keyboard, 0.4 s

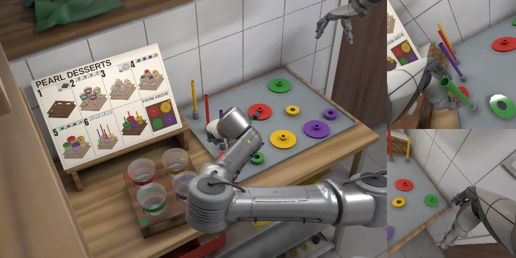R 456 865 1378, 0 100 0, -80 0 60, 104, tips 9 -10 133, 25 112 135, 6 113 135, -11 113 131. L 22 1025 1016, 11 99 7, 60 -1 -80, 39, tips 12 -13 134, 16 -89 135, 7 -47 80, -10 -43 71. Base. Camera 1112, -5 68 73, 100 8 0

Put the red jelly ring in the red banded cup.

L> d2 f25 w4 e2
